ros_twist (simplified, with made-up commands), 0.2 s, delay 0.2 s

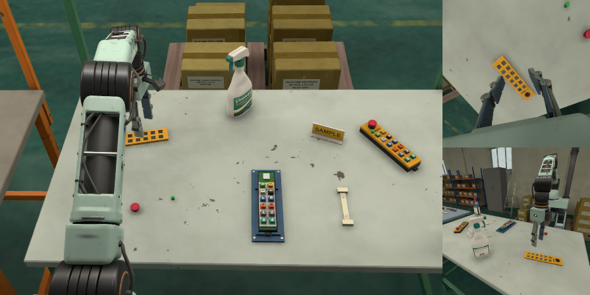R 685 50 98, 0 -1 -100, -98 20 0, 65. Base. Camera -329 -241 1085, 68 5 -73, 4 -100 -3

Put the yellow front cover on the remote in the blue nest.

twist: {linear: {x: 0.027, y: 0.048, z: -0.126}, angular: {x: -0.02, y: 0.00, z: 0.56}}
gripper: {position: 0.065}
cmd_vel: {linear: {x: 0.000, y: 0.000}, angular: {z: 0.00}}
